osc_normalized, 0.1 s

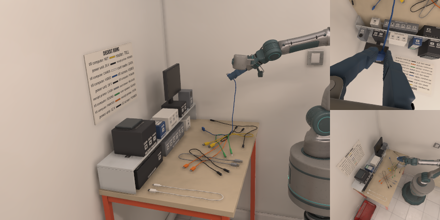R 466 62 1226, 82 -12 -56, 14 99 0, 18. Base. Camera 8 1621 1594, 46 -83 -31, -88 -46 -8

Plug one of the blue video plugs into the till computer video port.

[-0.022, 0.039, 0.114, -0.001, -0.039, 0.037, 0.99, 0.000, 0.000, 0.000]
